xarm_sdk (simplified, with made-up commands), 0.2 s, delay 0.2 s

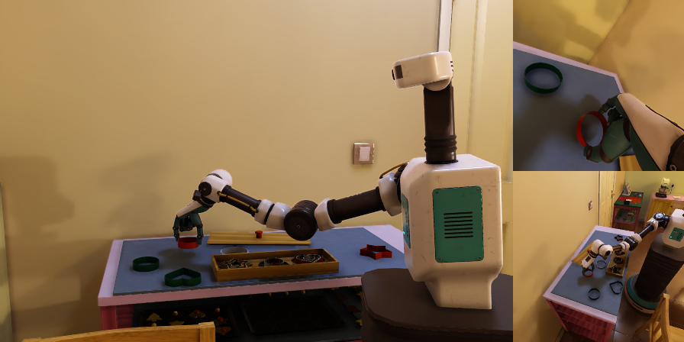R 709 -414 60, 0 1 -100, 96 -27 0, 43, tips 15 7 124, 15 86 125, 6 43 68, -10 40 61, -21 40 55. Base. Camera 281 1082 532, 13 -98 -16, -99 -14 0
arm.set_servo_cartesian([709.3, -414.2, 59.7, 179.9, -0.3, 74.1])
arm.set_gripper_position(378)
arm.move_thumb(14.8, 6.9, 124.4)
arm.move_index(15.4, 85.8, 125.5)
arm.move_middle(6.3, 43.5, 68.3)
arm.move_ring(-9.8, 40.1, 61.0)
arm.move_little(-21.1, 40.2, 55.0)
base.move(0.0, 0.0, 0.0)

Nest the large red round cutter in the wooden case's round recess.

arm.set_servo_cartesian([642.3, -425.8, 89.0, 179.8, -0.3, 94.5])
arm.set_gripper_position(248)
arm.move_thumb(15.3, 12.2, 124.5)
arm.move_index(15.8, 80.4, 125.5)
arm.move_middle(6.3, 44.5, 66.1)
arm.move_ring(-9.8, 41.4, 59.2)
arm.move_little(-21.5, 40.5, 53.8)
